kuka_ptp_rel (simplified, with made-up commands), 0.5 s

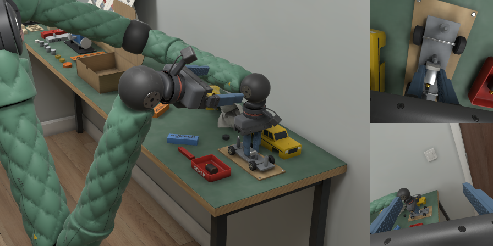R joints 8 16 45 144 -114 88 -3, 537 -464 442, 92 33 -20, 29 -93 -21, 110. L joints 64 16 -82 81 -116 87 -14, 805 -78 41, 0 2 -100, -98 -21 0, 23. Torso joints 824. Base. Camera 72 -1605 935, 29 85 -43, 95 -32 0

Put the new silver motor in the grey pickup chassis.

L: PTP_REL {A1 -0.25, A2 0.12, A3 0.02, A4 -0.04, A5 -0.06, A6 -0.54, A7 -0.21}
L: GRIP(33.8)
SET_base({forward 0.0, left -0.1, turn_left -0.05})
